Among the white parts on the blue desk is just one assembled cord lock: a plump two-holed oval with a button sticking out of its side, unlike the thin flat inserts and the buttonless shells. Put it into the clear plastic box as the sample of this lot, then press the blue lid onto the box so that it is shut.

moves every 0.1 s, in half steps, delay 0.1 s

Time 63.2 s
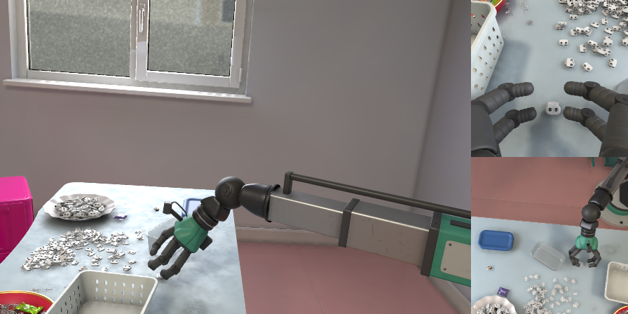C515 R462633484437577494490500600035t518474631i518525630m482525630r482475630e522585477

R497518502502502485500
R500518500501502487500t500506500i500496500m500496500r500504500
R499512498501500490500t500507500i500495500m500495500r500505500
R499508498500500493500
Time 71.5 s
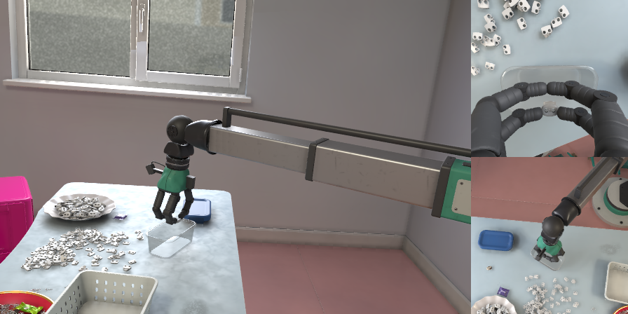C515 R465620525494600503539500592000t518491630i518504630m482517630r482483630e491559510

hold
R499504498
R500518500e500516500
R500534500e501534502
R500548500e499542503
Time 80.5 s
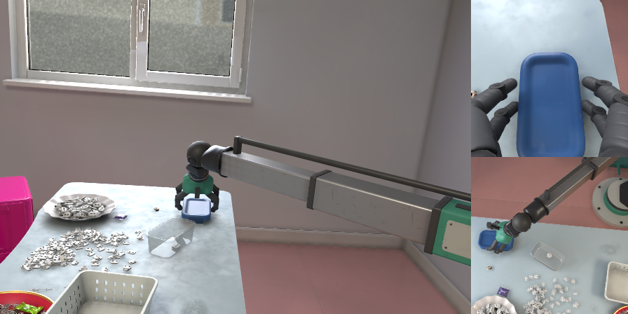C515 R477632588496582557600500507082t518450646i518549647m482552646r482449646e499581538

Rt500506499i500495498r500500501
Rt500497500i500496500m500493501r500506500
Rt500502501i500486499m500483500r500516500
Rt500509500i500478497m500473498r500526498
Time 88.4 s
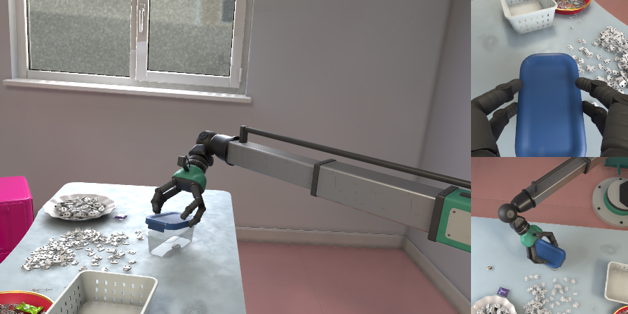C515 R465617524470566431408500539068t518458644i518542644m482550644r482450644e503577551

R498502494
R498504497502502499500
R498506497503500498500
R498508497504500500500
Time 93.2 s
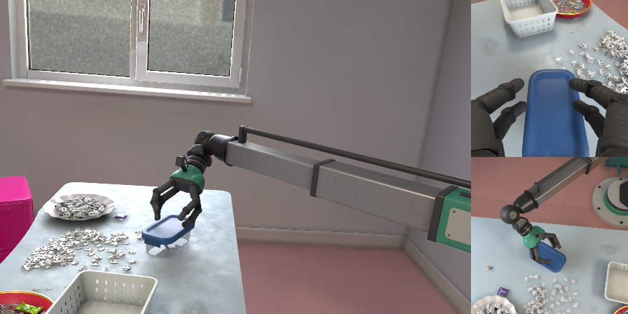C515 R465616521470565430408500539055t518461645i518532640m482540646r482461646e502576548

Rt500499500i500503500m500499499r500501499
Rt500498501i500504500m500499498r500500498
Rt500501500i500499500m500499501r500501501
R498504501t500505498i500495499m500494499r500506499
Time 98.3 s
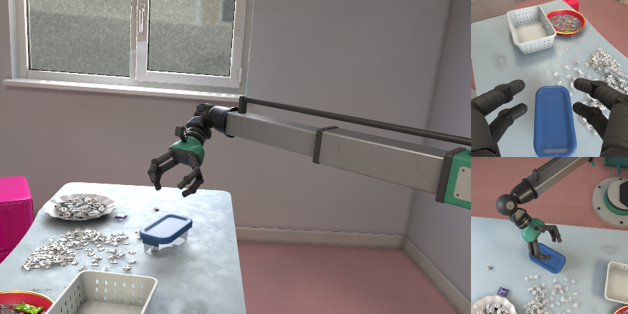C515 R463596521471565430408500538062t518461641i518539641m482540640r482460641e500556549

hold
hold
hold
hold
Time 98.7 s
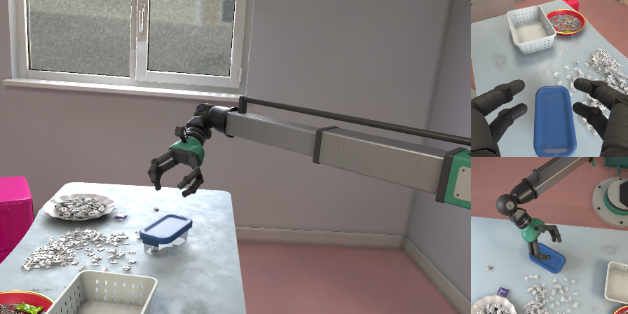C515 R463596521471565430408500538062t518461641i518539641m482540640r482460641e500556549

done
